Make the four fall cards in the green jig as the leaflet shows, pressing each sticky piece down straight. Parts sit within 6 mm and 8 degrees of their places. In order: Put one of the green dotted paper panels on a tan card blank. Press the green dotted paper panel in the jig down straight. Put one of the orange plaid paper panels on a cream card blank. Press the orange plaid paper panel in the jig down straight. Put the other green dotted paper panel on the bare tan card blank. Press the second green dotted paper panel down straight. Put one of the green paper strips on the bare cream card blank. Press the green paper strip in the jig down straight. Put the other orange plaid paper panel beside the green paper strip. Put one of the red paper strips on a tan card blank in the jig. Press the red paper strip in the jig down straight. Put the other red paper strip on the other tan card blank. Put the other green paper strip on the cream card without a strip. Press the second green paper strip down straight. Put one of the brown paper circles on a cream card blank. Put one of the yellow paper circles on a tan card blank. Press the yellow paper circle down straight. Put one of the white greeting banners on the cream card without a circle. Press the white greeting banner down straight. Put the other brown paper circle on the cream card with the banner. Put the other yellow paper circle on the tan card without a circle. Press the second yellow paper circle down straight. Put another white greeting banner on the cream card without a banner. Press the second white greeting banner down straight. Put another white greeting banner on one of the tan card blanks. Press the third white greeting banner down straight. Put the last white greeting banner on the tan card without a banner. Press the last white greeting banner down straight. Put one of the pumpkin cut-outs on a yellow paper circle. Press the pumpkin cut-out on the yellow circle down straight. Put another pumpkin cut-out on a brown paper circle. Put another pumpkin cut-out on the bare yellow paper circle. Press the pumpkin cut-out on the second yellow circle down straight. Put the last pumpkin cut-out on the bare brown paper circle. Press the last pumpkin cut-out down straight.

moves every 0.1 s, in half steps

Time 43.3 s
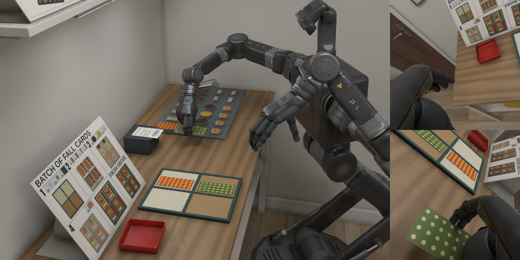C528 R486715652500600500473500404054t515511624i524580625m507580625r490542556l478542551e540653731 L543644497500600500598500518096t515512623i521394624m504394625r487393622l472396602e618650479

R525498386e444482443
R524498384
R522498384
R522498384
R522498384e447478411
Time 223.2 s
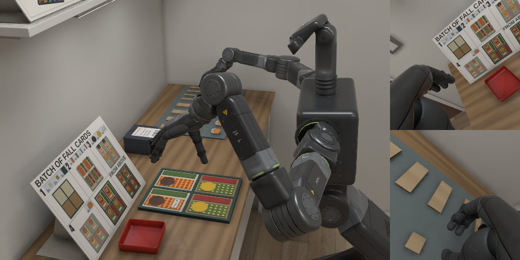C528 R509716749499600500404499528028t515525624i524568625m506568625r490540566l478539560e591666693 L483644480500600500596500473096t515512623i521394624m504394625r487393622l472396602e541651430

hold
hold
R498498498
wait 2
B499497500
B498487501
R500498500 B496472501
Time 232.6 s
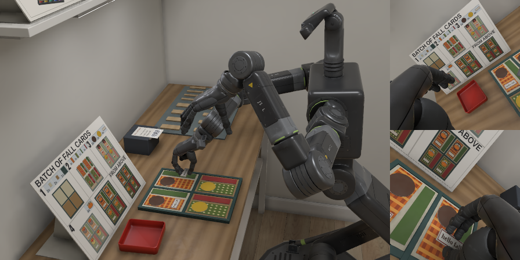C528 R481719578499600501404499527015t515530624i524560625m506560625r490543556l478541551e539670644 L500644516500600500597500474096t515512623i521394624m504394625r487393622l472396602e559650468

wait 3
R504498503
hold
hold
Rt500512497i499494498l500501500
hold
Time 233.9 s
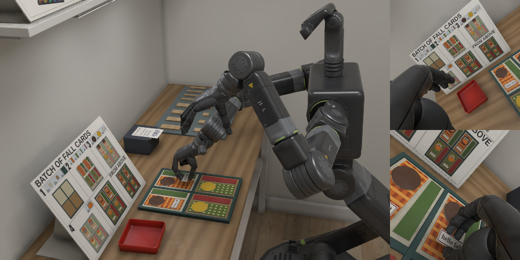C528 R481724578500600501403499524015t514529624i524560625m506560625r490543556l478542551e540673644 L500644516500600500597500474096t515512623i521394624m504394625r487393622l472396602e559650468

R502522500t500503499i500499499m500498499
Rt500499500i500501500m500501500
Rt500499500i500502500m500502500
Rt500499500i500502500m500502500
R502496500500498500500t500498500i500503500m500502500
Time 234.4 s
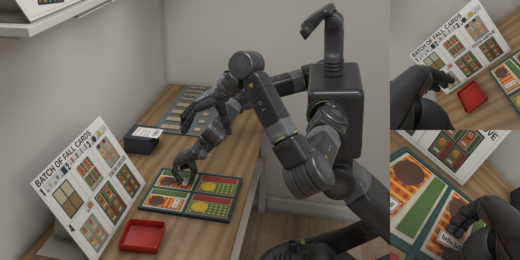C528 R481728578499600501403499524019t514528625i523562625m506562625r490543556l478542551e540675644 L500644516500600500597500474096t515512623i521394624m504394625r487393622l472396602e559650468

Rt500496500i500504500m500504500
Rt500497500i500504500m500506500r500499502l500499501
R502498502t501499500r500498504l501498503
Rt501501500i500502501r500499503l501498506
Rr500499506l501499503
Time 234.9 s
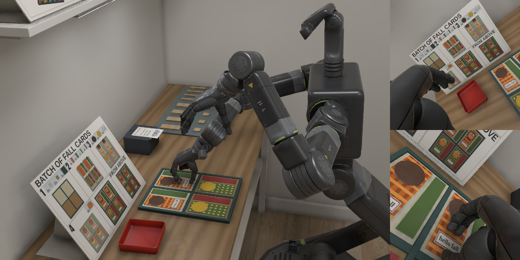C528 R481728578500600501403499523028t514525624i524567625m506568625r490541559l478540554e540675644 L500644516500600500597500474096t515512623i521394624m504394625r487393622l472396602e559650468

Rl500500502
Rl500500502
Rr500500502
Rr500500502
Rl500500502
R506492501498500500500r500500502
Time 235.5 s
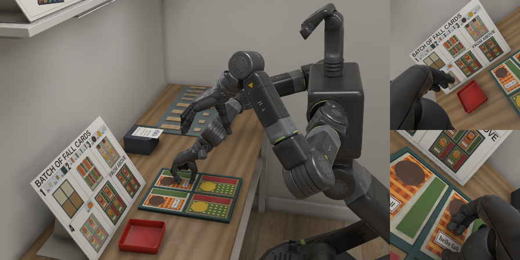C528 R481728578500600501403499523027t515526624i524567626m506568625r490541565l478540558e540675644 L500644516500600500597500474096t515512623i521394624m504394625r487393622l472396602e559650468

R512484500498500498500r500499501
R521482497497500493500
R531488497498500488500l501499501
R529500496498500488500e500498498
R518512499e501502494
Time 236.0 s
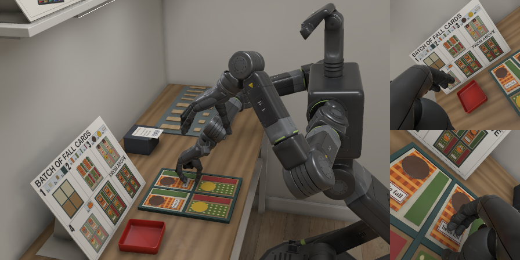C528 R486727577507600499403507523027t515526624i524567626m506568625r490540566l479539560e540675645 L500644516500600500597500474096t515512623i521394624m504394625r487393622l472396602e559650468

R506516499e503504494
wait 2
Ri501501500
Ri501502500
R504500503
R503480507i501503500
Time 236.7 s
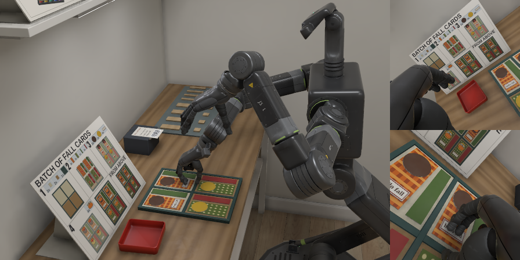C528 R486728576506600499403506523027t515526624i524567625m506568625r490540566l479539560e540675645 L500644516500600500597500474096t515512623i521394624m504394625r487393622l472396602e559650468

R504460517
R509452546i500501500
R515462577i499499500
R518474606500502502500e505490604
R521480618e513490613
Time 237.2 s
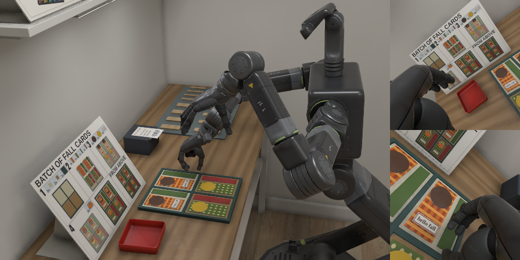C528 R488720589506600499403506523028t515526624i524569625m506568625r490540566l479539560e540672659 L500644516500600500597500474096t515512623i521394624m504394625r487393622l472396602e559650468

R522484625e523492617
R522484623e532496612
R524488621500500500500e538496609
R524488623e547494606
R522490625502502502500e553492603
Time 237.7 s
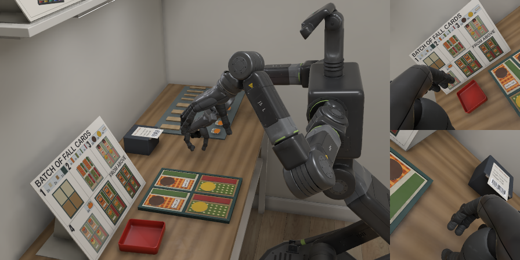C528 R494717620505600498403505524028t515526624i523568625m506568625r490540566l479539560e548671688 L500644516500600500597500474096t515512623i521394624m504394625r487393622l472396602e559651468

R522490623e560492596
R524494625e569494593
R522492625e576492588
R522496623500500500500e579490581
R522496625500502502500
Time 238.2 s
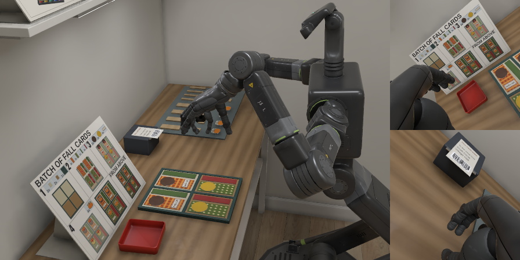C528 R498715650504600499403504524028t515526624i523568625m506568625r490540566l479539560e566669711 L500644516500600500597500474096t515512623i521394624m504394625r487393622l472396602e559650468

R524498625
R524498623
R522498623
R522498625502502502500e588486544
R522500625
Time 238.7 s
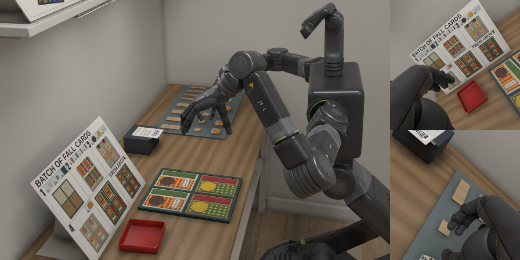C528 R503715678503600499403503525028t515526624i523568625m506568625r490540566l479539560e588667725 L500644516500600500597500474096t515512623i521394624m504394625r487393622l472396602e560651468

R522500625
R522500623
R522498625500500502500
R522500625
R522500623502502502500
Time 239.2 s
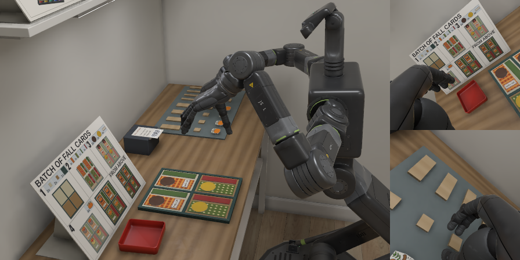C528 R508715712502600499403502526028t515526624i523568625m506568625r490540566l479539560e606665731 L501644516500600500597500474096t515512623i521394624m504394625r487393622l472396602e560650468

R522500623
R522500623
R522500623500500502500e528488504
R520500622
R520500624502502502500
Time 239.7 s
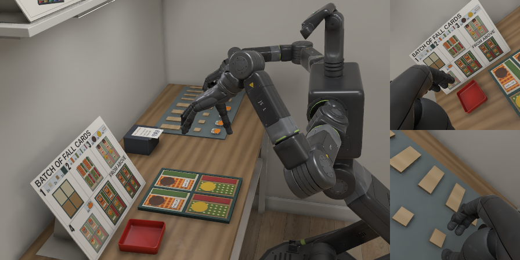C528 R514716742501600499404501526028t515526624i523568625m506568625r490540566l479539560e615663732 L501644516500600500597500474096t515512623i521394624m504394625r487393622l472396602e559651468

R520500620502502502500
R519502602
R514500579
R508500544
hold
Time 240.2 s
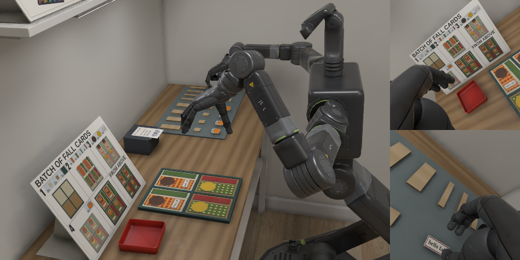C528 R517716765500600500404500527028t515526624i523568625m506568625r490540566l479539560e614664732 L501643516500600500597500474096t515512623i521394624m504394625r487393622l472396602e559651468

hold
hold
hold
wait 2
R498498498
hold
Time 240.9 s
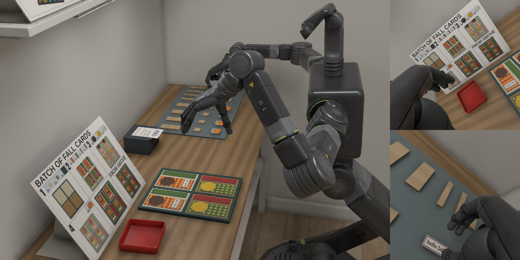C528 R517716765500600500404500527028t515526624i523568625m506568625r490540566l479539560e614664732 L501644516500600500597500474096t515512623i521394624m504394625r487393622l472396602e559651468

hold
hold
R502516500
R502536500
R502556500
R502558500
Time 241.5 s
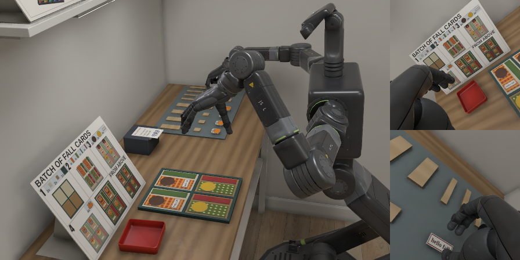C528 R517721765500600500404500527028t515526624i523568625m506568625r490540566l479539560e613666732 L501644516500600500597500474096t515512623i521394624m504394625r487393622l472396602e559651468

R502548500
R502534498500498502500
R500516498
hold
hold
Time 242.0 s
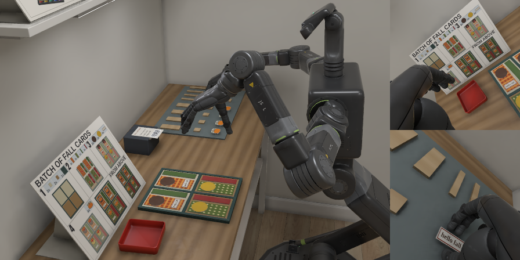C528 R517730765499600500404499526028t515525624i523568625m506568625r490540566l479539560e612668732 L501644516500600500597500474096t515512623i521394624m504394625r487393622l472396602e559651468

R500502500t500503500i500498500m500497500
Rt500505500i500496500m500495500
Ri500495500m500495500
Rt500506500i500495500m500495500
R500502500t500507499i500495500m500495500
Rt500508499i500495500m500495500
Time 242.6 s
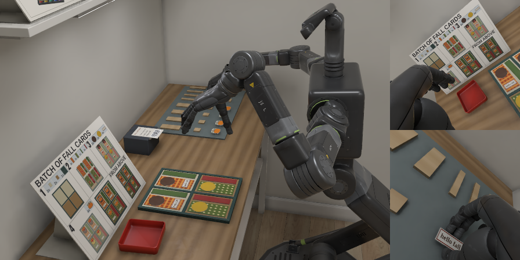C528 R518730764499600500404499526020t515527625i523563625m506562626r490540566l479539560e612668732 L501644516500600500597500474096t515512623i521394624m504394625r487393622l472396602e559651468

Rt500508499i500495500m500494500
Rt501506499i500499500m500498499
Rt501510497i500498499m500497498r500501499l500501498
Rt502515496i499496498m500496497r500500497l500500497
Rm500495497l501500497
Rt501515496i499495498m499494497r500500497l501500497
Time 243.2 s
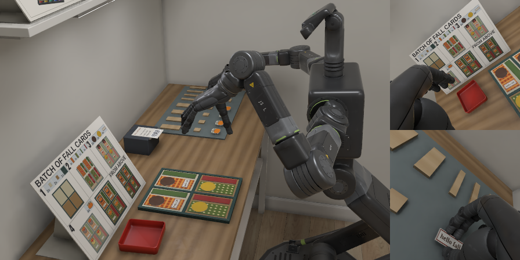C528 R518730764499600500404499526016t515529625i524560625m507560625r490540564l479539558e613668732 L501644516500600500597500474096t515512623i521394624m504394625r487393622l472396602e559651468

Rr500500497
Rl500500498
Rm500494498r500500497l500500498
hold
R498490500r500500497l500501498
R498472498
R498452486
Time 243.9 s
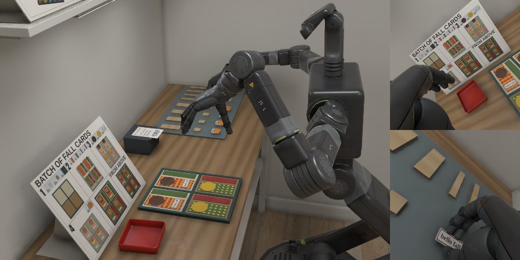C528 R517728764499600500404499526015t515530625i524560625m506560625r491540558l479540553e613667732 L501644516500600500597500474096t515512623i521394624m504394625r487393622l472396602e559651468

R501446464i499494498r499501499l500501498
R501446438e524474504
R501448411
R500448395r500501499l500501499
R501452389
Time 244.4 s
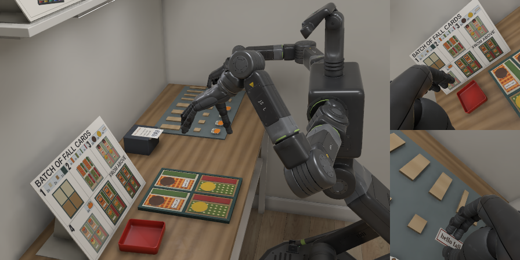C528 R517715748499600500404499526015t515530625i524560625m506560625r490541557l478541551e619662733 L501643516500600500597500474096t515512623i521394624m504394625r487393622l472396602e559651468

R499452389
R499452387r500502499
R499458387
R499462385
R500466381
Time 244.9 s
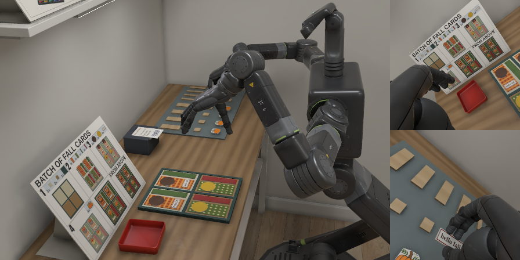C528 R517706723499600500404499527015t515530625i524560625m506560625r490543556l478542550e618661733 L501644516500600500597500474096t515512623i521394624m504394625r487393622l472396602e559651468

R500470381e458492498
R500476381
R500482381
R500486379
R500492379
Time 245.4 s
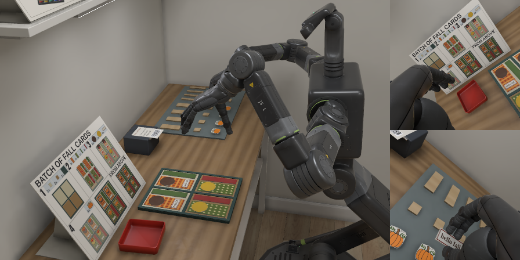C528 R517699690499600500404499527015t515530625i524560625m506560625r490543556l478542550e605660731 L501644516500600500597500474096t515512623i521394624m504394625r487393622l472396602e559651468

R500496379
R500498379e402496467
R500498379
R500500379
R500502377
